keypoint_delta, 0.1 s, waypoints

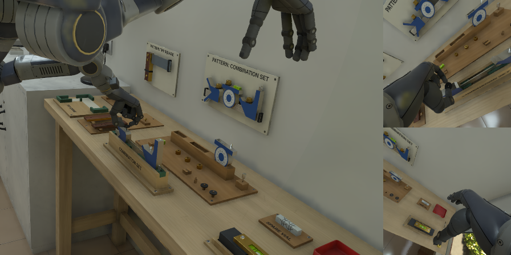R 150 92 680, 0 100 0, 83 0 56, 96, tips 15 -12 123, 21 106 124, 4 106 125, -13 107 122, -28 104 102. L -155 441 1134, 0 100 0, -83 0 -56, 7, tips 18 -31 106, 18 -62 108, 6 -45 64, -10 -42 58, -22 -41 52. Base. Camera 534, 4 34 94, 99 -12 0

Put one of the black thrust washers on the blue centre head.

R500500499500500501500500501 L500510500506500504494500496t500497498i500505498m500500500r500500500l501501501 B500500500
